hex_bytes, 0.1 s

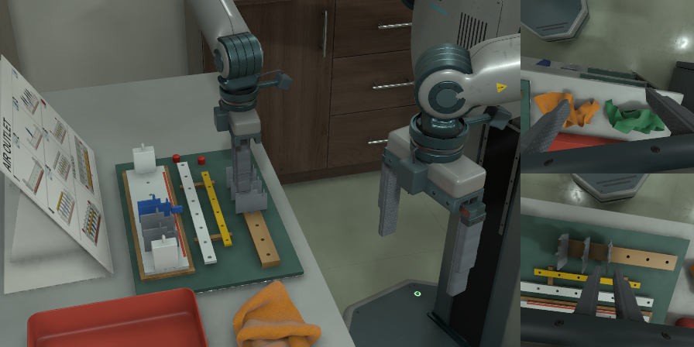R -39 853 1208, 0 100 0, 24 0 -97, 20. L 210 680 793, 0 100 0, 52 0 -86, 128. Base. Camera 958, 0 57 82, 100 0 0

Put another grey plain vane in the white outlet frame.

8007FE838800800800D76800800800800800800000800800800
